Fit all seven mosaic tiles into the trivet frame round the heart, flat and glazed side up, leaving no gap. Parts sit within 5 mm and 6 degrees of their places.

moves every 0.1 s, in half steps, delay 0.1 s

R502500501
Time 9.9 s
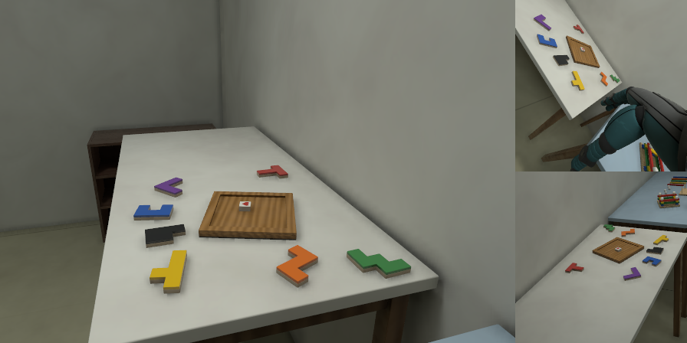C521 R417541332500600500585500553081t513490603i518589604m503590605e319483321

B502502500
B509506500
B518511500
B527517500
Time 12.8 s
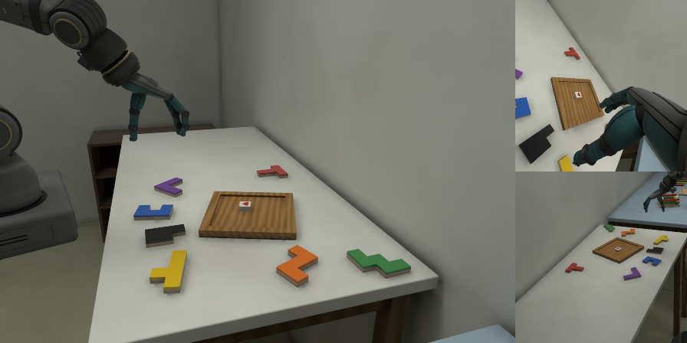C521 R458544415500600500587500549073t513497605i518581606m503584605e361482406

R600578457500564500500t500502499i500498499
R608576453498568499500t500497498m500496499e649502645
R609572449496570499500t500499500i500501500m500498500e657530650
R612574448496570499500t500516500i500490501m500492500e655558626
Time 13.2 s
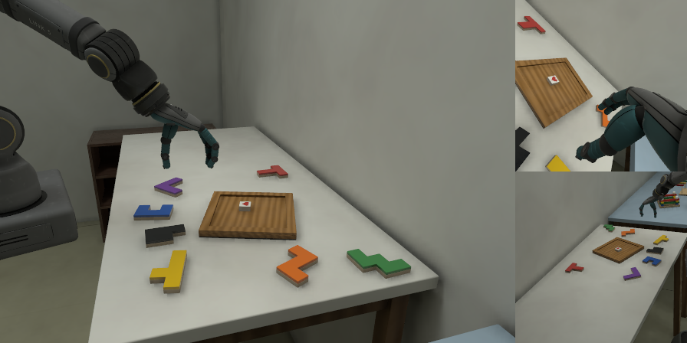C521 R472555409499600501598501520065t513502605i518578606m503580605e380479422

R609580449499570497500t500501500i500499500m500499500e646580594
R608582451499568497500
R608582451499568497500
R610584454501568498500
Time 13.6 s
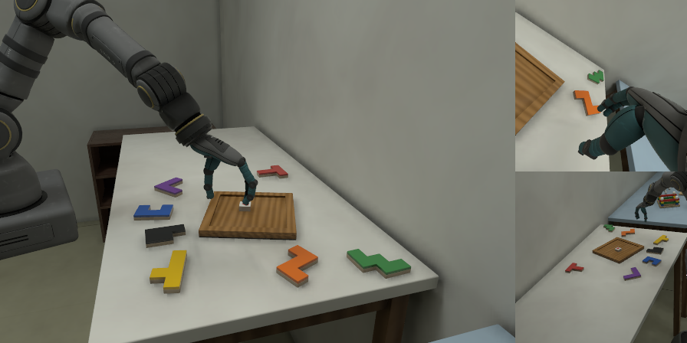C521 R493570399499600500597501474058t513505605i518575606m503576605e407491441

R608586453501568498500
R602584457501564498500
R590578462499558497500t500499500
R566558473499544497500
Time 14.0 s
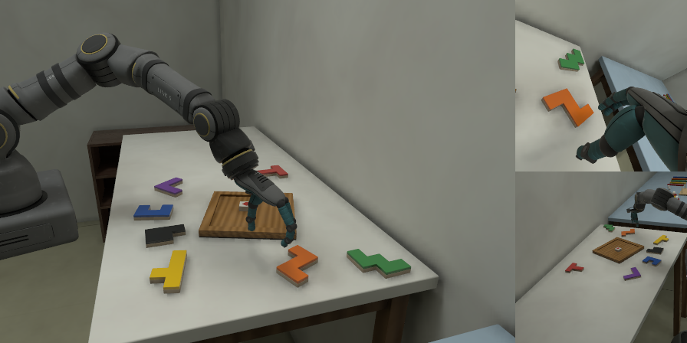C521 R511584391499600500579501438063t513502605i518577605m503577605e427517447

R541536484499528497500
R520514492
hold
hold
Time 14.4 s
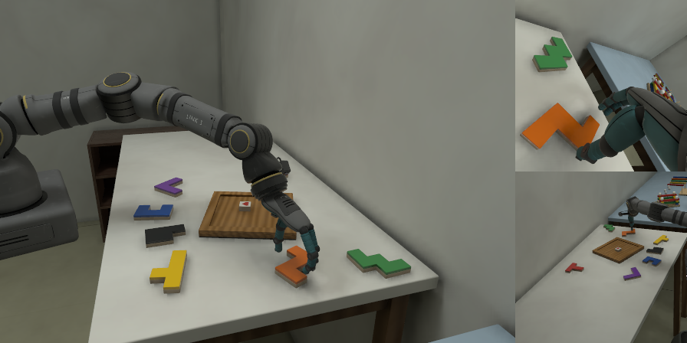C521 R520592387500600500564500423064t513501605i518577605m503577605e434532443

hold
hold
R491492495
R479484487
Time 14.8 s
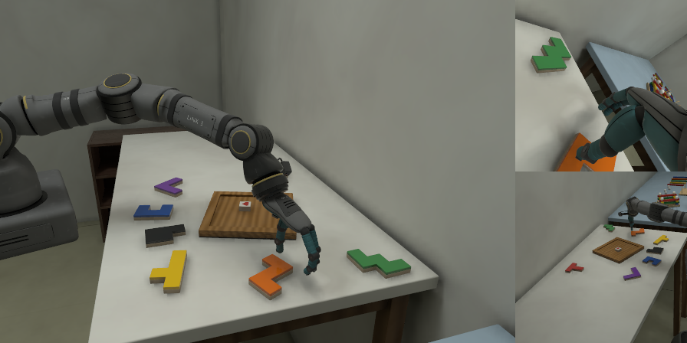C521 R521592387500600500564500423064t513501605i518577605m503577605e434532443

R455480471500498500500
R438484459500496500500e483452513
R439500461
R454514473
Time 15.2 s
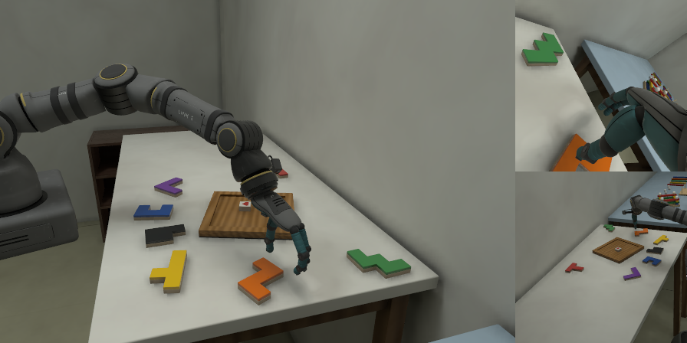C521 R514589383500600500565500424064t513501605i518577605m503577605e432526445

R477516486
hold
hold
hold
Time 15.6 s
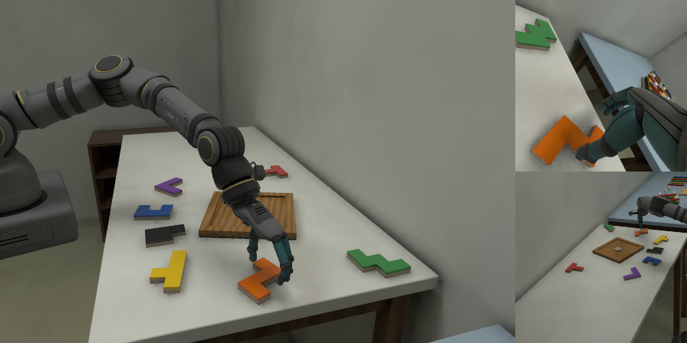C521 R509591379500600500566500424064t513501605i518577605m503577605e431523445

R496492499
R489486494
R481484488
R472488483
R474502483
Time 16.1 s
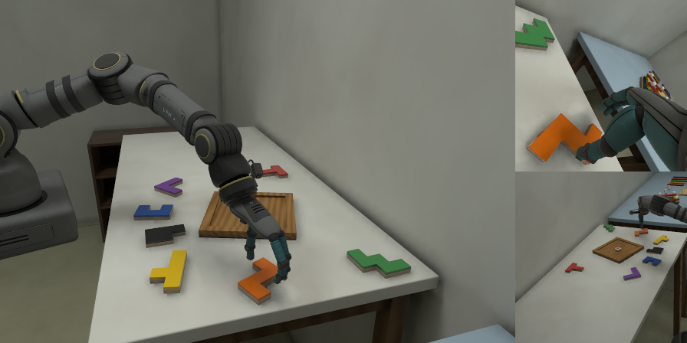C521 R507590379500600500565500424064t513501605i518577605m503577605e430521445

R480512489
R489514494
hold
R498502499500502500500
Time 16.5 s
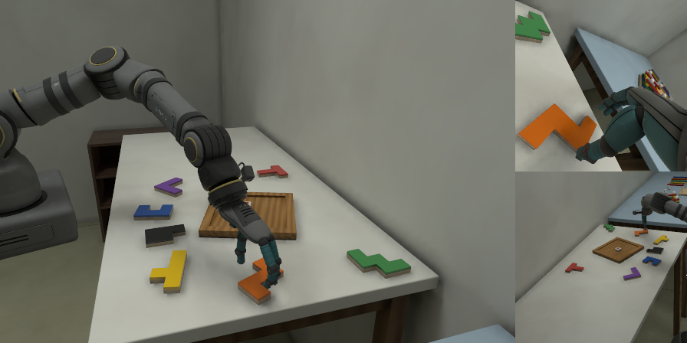C521 R503590376500600500565500424064t513501605i518577605m503577605e429519445

hold
R502500501
hold
hold
